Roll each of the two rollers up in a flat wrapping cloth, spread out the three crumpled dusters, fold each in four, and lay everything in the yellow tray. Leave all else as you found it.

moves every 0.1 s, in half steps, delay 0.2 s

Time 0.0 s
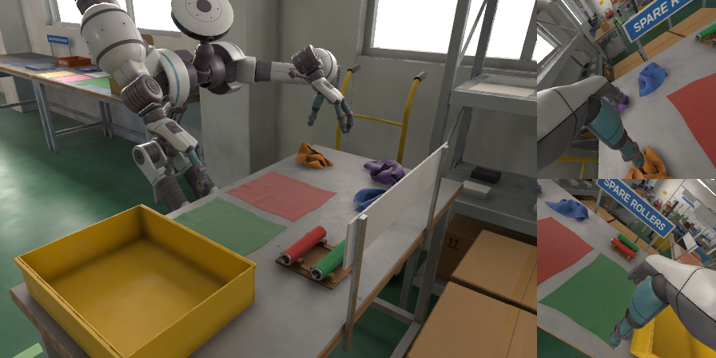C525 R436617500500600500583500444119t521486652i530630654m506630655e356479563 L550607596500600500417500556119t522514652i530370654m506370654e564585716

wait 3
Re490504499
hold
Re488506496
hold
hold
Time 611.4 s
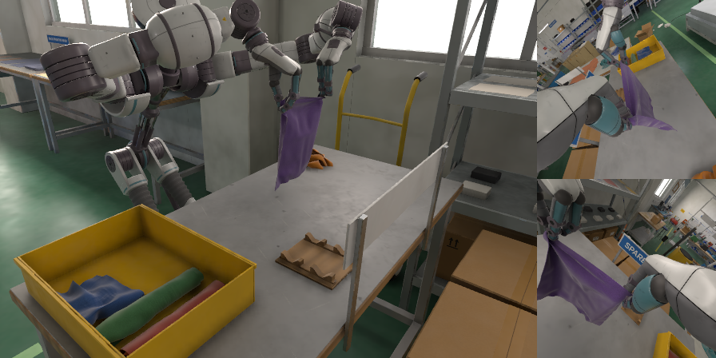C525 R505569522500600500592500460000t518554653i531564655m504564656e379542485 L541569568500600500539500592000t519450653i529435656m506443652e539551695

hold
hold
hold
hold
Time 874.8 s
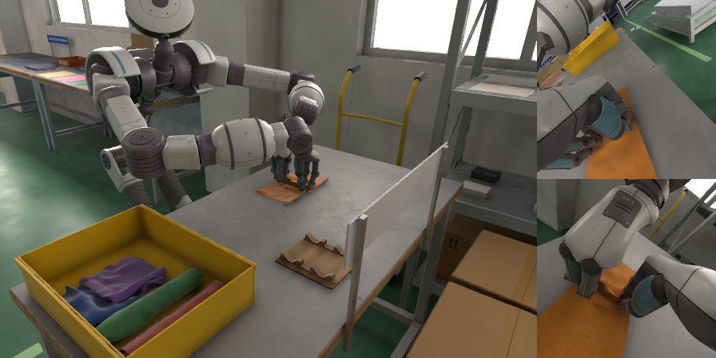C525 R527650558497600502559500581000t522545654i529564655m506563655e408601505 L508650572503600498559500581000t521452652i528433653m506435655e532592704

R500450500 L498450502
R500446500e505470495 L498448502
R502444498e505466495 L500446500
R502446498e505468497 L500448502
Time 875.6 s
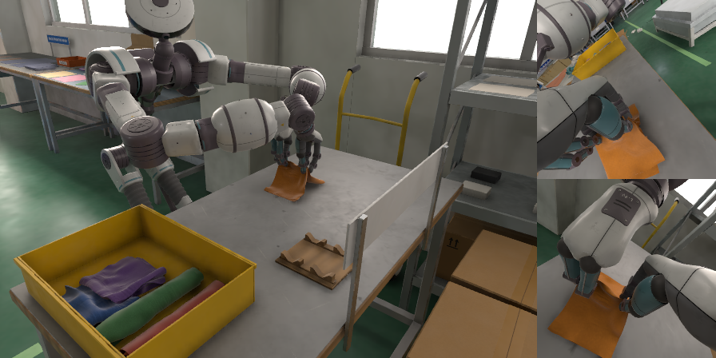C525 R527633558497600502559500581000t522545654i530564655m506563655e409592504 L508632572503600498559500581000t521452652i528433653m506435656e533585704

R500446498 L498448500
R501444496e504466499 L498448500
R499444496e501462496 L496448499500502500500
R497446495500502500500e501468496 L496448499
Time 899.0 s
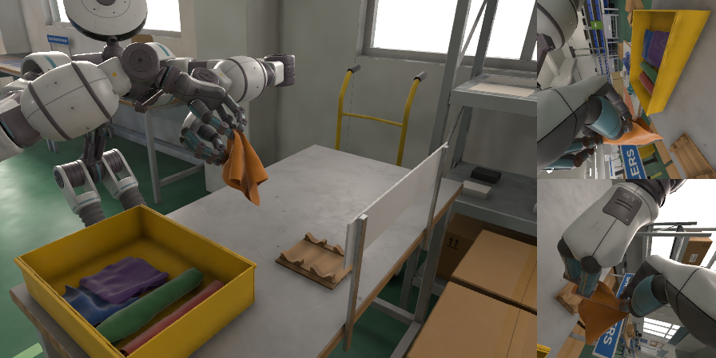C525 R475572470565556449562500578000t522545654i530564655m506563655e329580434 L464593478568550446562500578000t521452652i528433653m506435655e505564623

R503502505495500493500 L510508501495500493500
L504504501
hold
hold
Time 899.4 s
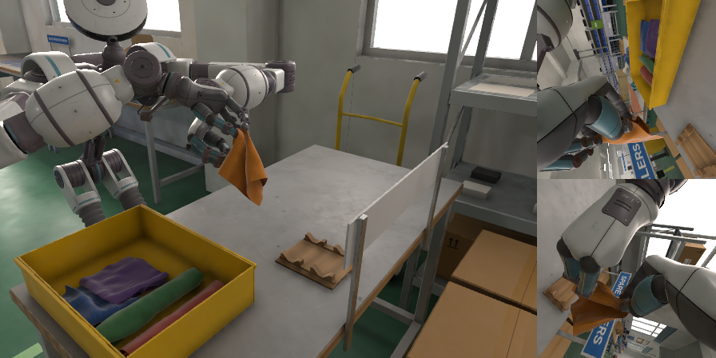C525 R477572472569548446562500579000t522545654i530564655m506563655e329583435 L468595478571542444562500579000t521452652i528433653m506435655e505569626

hold
hold
hold
hold
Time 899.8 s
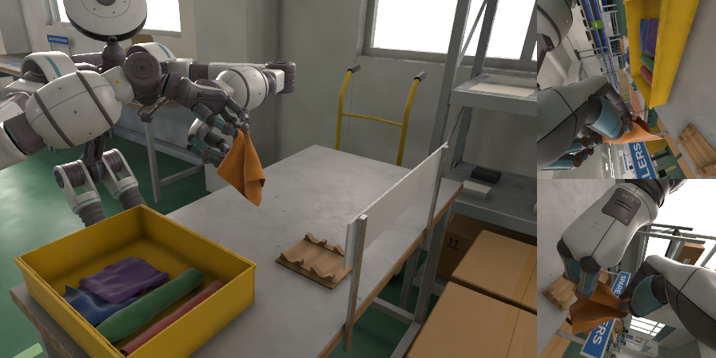C525 R477573472569547445562500579000t522545654i530564655m506563655e329583435 L468595478572541443562500579000t521452652i528433653m506435655e505569626

hold
hold
hold
hold
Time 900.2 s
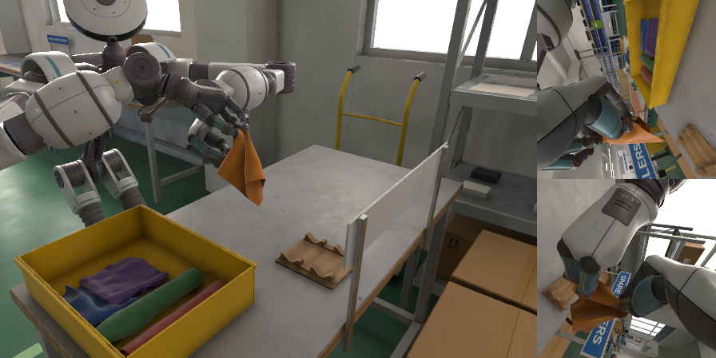C525 R477573472569547445562500579000t522545654i530564655m506563655e329583435 L468595478572541443562500579000t521452652i528433653m506435655e505569626

R500500500496500497500 L502502498497500495500
R500500500495500493500 L507506495493500491500
R500502500491500491500 L509510491490500486500
R500502500489500488500 L514512490486500484500e500536500
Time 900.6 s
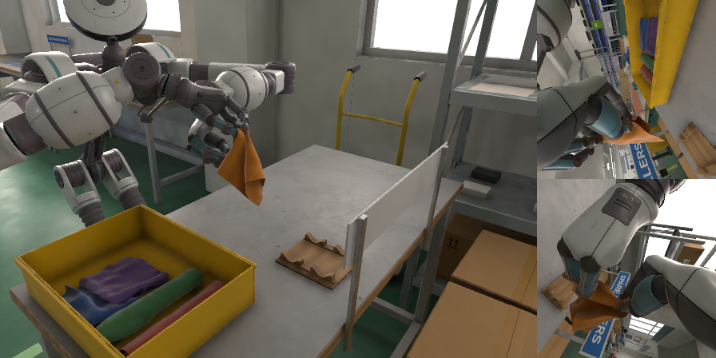C525 R477573472570545445562500579000t522545654i530564655m506563655e328584435 L468595478573538443562500578000t521452652i528433653m506435655e505570626

R500504500490500486500e486512500 L514512490484500482500e500538500
R500504500491500489500 L513512492486500482500
R498496502491500491500 L509506491488500486500
R498502502495498493500 L505506495493500491500
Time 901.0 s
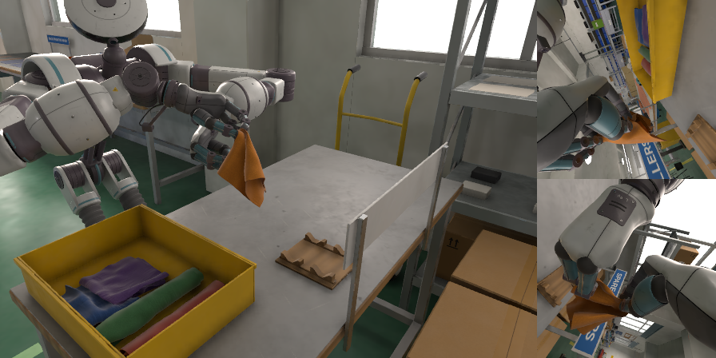C525 R477573471573536442562500578000t522545654i530564655m506563655e326587435 L471596476576525440562500579000t521452652i528433653m506436655e505577626

R500500500 L502504498497500495500
hold
hold
hold
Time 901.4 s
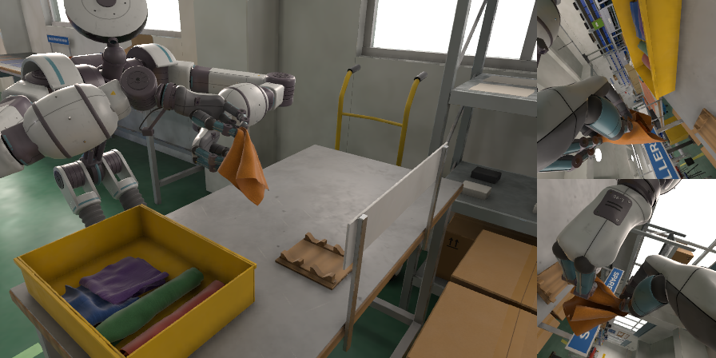C525 R477573472575531442561500579000t522545654i530564655m506563655e324588435 L472597475577518439562500579000t521452652i528433653m506436655e505581626

hold
R500500500
hold
hold
hold
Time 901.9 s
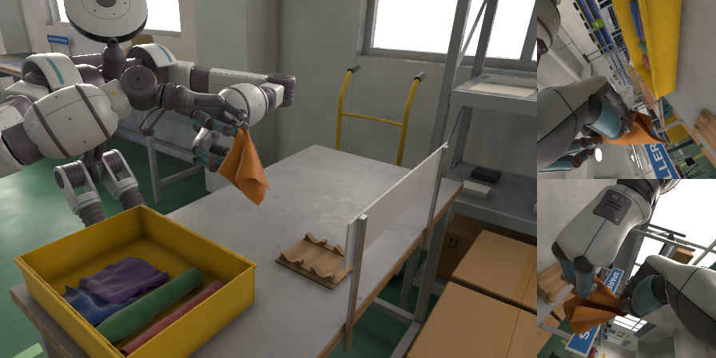C525 R477573472575531442561500579000t522545654i530564655m506563655e324588435 L472597475577518439562500579000t521452652i528433653m506436655e505581626

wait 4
Lt503481493i501510496m501506496
Lt501499498i501495499m500492498
Lt500515501i501483501m500485499
Lt500519502i501482502m500481500
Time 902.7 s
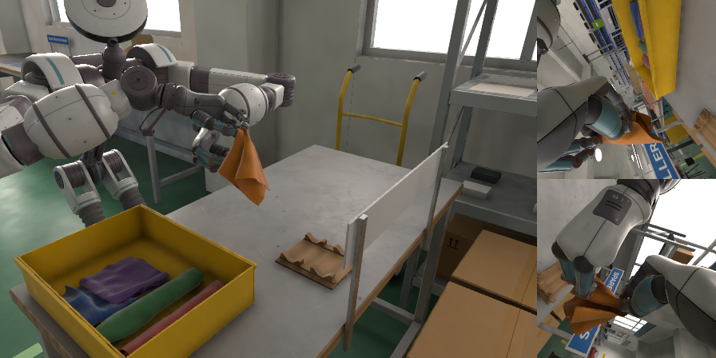C525 R477573472575531442561500579000t522545654i530564655m506563655e324588435 L472597475577518439562500579000t521452652i529433653m506434655e505581626

Lt500518502i501486502m500485501
Lt500508500i500495500m500493500
Lt500502500
hold
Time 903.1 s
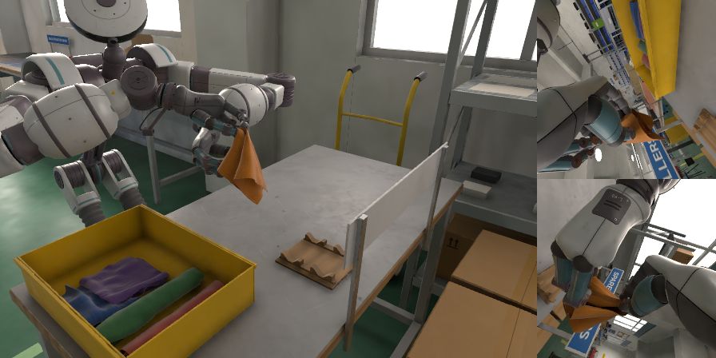C525 R477573472575531442561500579000t522545654i530564655m506563655e325588435 L472597475577518439562500579036t521470653i530414655m506414655e505581626

hold
hold
hold
hold
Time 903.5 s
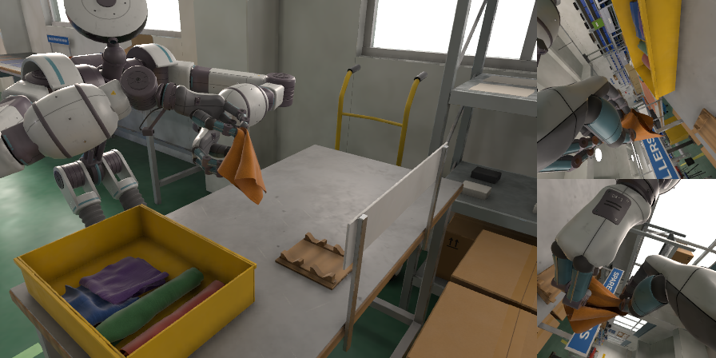C525 R477573472575531442561500579000t522545654i530564655m506563655e325588435 L472597475577518439562500579037t521471653i530414654m506414654e505581626

hold
hold
hold
hold
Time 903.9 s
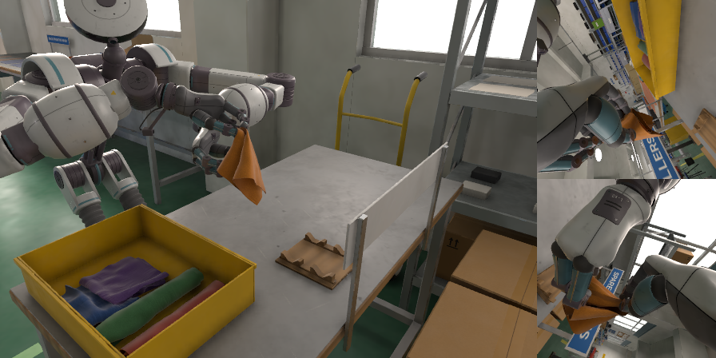C525 R477573472575531442561500579000t522545654i530564655m506563655e325588435 L472597475577518439562500579036t521471653i530414654m506414654e505581626

hold
hold
hold
hold
